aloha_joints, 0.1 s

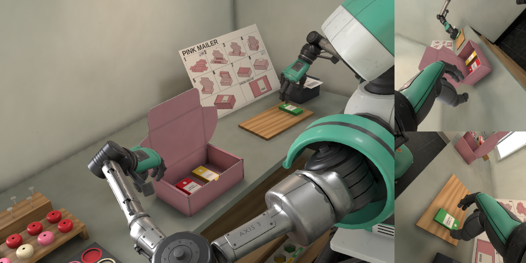R joints 48 58 -13 44 89 -96 -107, 483 -559 79, 19 -4 -98, 25 97 1, 61, tips 15 9 125, 24 85 125, 6 85 125, -10 40 66, -21 39 60. L joints 64 64 -56 96 117 -63 -82, 518 206 167, 35 -20 -92, 11 98 -17, 36, tips 15 -21 124, 24 -72 125, 6 -73 125, -10 -40 66, -21 -39 59. Torso joints 281. Base. Camera -145 805 808, 55 -67 -50, -81 -59 -9
[1.122, 1.115, -0.978, 1.678, 2.043, -1.103, -1.428, 0.37, 0.015, -0.021, 0.124, 0.024, -0.072, 0.125, 0.006, -0.073, 0.125, -0.010, -0.040, 0.066, -0.021, -0.039, 0.059, 0.835, 1.009, -0.226, 0.769, 1.548, -1.668, -1.872, 0.64, 0.015, 0.009, 0.125, 0.024, 0.085, 0.125, 0.006, 0.085, 0.125, -0.010, 0.040, 0.066, -0.021, 0.039, 0.060, 0.281, 0.000, 0.000, 0.000]

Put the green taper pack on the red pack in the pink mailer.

[1.122, 1.116, -0.978, 1.679, 2.044, -1.103, -1.428, 0.38, 0.015, -0.022, 0.124, 0.024, -0.072, 0.125, 0.006, -0.073, 0.125, -0.010, -0.040, 0.066, -0.021, -0.039, 0.059, 0.831, 1.010, -0.227, 0.771, 1.543, -1.660, -1.876, 0.64, 0.015, 0.008, 0.125, 0.024, 0.085, 0.126, 0.006, 0.085, 0.126, -0.010, 0.040, 0.065, -0.021, 0.039, 0.060, 0.281, 0.000, 0.000, 0.000]
